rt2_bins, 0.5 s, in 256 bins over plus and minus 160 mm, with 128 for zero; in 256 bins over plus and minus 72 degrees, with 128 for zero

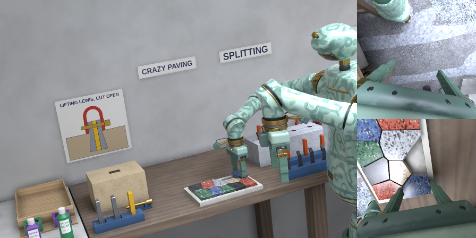R 458 -280 845, 0 -1 -100, 33 -94 0, 68. L 416 422 1108, 0 0 -100, 0 100 0, 110. Base. Camera 646 1672 1608, 2 -97 -25, -99 2 -14

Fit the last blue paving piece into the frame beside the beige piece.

0 128 128 125 129 128 128 120 128 128 128 128 128 128 0 128 128 128
